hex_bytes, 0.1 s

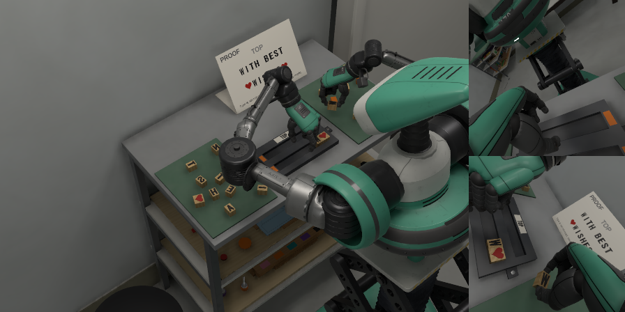R 240 1391 1443, 1 100 -1, -98 2 22, 13, tips 16 26 124, 15 64 125, 7 45 63, -10 42 56, -22 42 51. L 136 1398 1282, 0 100 1, -76 -1 65, 29, tips 15 -17 124, 15 -77 125, 6 -43 74, -10 -41 65, -22 -40 58. Base. Camera 2315, -3 75 66, 100 5 0

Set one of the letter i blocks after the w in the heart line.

888850815801804947FFF80080080080080080080080080080080080080080080094E8377FA7F98056E5B3980080080080080080080080080080080080080F807813800800800
